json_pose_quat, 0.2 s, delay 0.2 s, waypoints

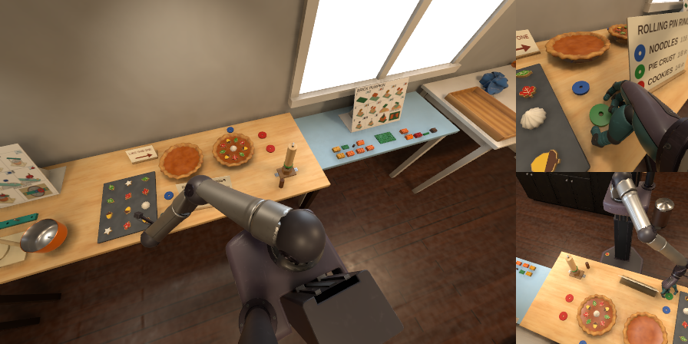R 495 426 17, 48 28 -83, 51 -86 0, 39, tips 15 10 116, 15 84 117, 6 43 75, -10 40 66, -21 39 60. Base. Camera 5 131 983, 47 -20 -86, -39 -92 0
{"arm": {"position": [0.495, 0.426, 0.017], "rotation": [0.074, -0.923, -0.251, -0.282], "gripper": 0.039, "thumb": [0.015, 0.010, 0.116], "index": [0.015, 0.084, 0.117], "middle": [0.006, 0.043, 0.075], "ring": [-0.010, 0.040, 0.066], "little": [-0.021, 0.039, 0.060]}, "base": [0.000, 0.000, 0.000]}

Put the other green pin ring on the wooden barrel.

{"arm": {"position": [0.496, 0.426, 0.007], "gripper": 0.040, "index": [0.015, 0.085, 0.117], "ring": [-0.010, 0.040, 0.067]}}
